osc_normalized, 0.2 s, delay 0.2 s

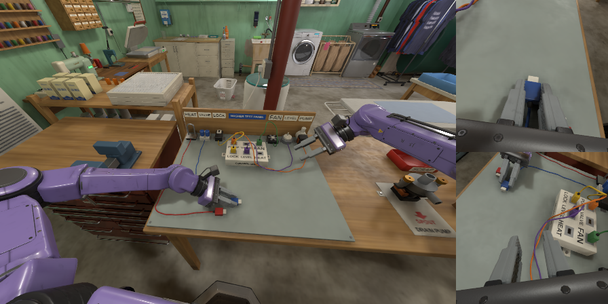R 563 -177 149, -16 77 -62, 82 46 35, 33. L 410 44 19, 10 -81 -58, -99 -12 0, 23. Base. Camera 132 14 524, 72 12 -69, 17 -99 0

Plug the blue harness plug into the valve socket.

[0.000, 0.000, 0.000, 0.000, 0.000, 0.000, 0.30, 0.070, -0.017, 0.151, 0.154, -0.135, -0.145, 1.00, 0.000, 0.000, 0.000]
